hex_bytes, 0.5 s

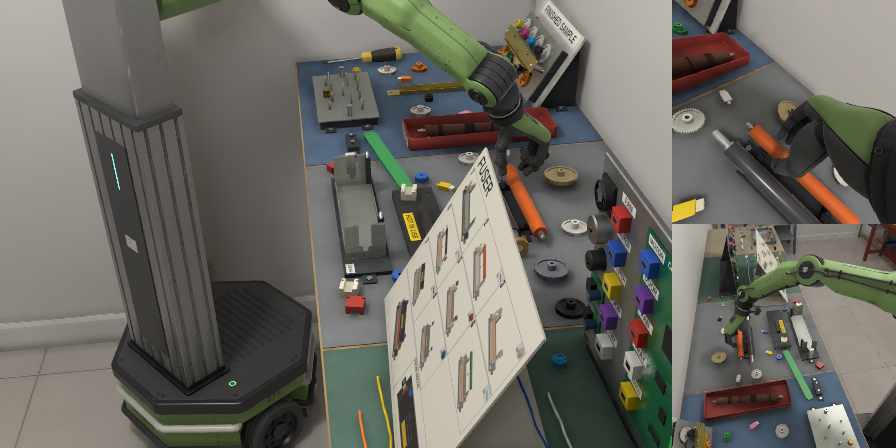R 282 786 1413, -16 98 7, 93 13 35, 30, tips 15 24 124, 24 69 125, 6 69 125, -10 40 66. Base. Camera 843, -3 53 85, 100 6 0

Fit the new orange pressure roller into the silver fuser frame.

5957707F473179EAD4B0C800800800800800800800800800800800800800800800
